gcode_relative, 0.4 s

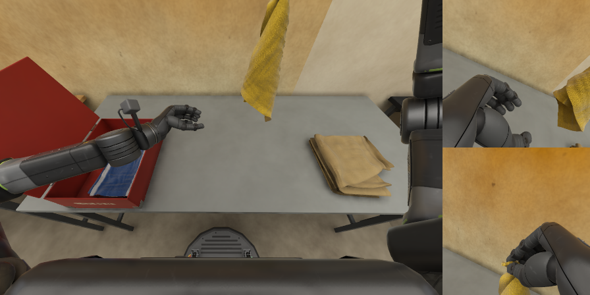R 543 -125 559, 23 63 -74, 91 14 40, 0, tips 16 44 124, 22 55 127, 2 53 125, -13 47 122, -28 49 109. L 430 74 280, 24 -91 -34, -97 -25 0, 42, tips 15 -18 125, 21 -75 126, 4 -75 125, -13 -76 122, -28 -78 109. Base. Head 0 52. Camera 79 1 599, 60 0 -80, 0 -100 0

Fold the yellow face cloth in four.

T1 G91 G1 X-0.9 Y0.9 Z-6.8 A2.7 B11.2 C-3.1 S0.0
T2 G91 G1 X0.0 Y0.0 Z0.0 A0.0 B0.0 C0.0 S41.7
